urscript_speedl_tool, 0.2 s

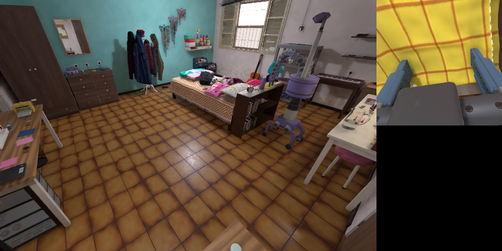R 1445 911 2711, 0 100 1, 78 0 62, 90. Base. Camera 1705, -1 54 84, 100 1 0

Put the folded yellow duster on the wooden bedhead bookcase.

speedl(in_tool([-0.042, 0.001, 0.000, 0.00, 0.01, 0.16]), a=5)
rq_move(12)
set_base([0.000, 0.000, 0.00])
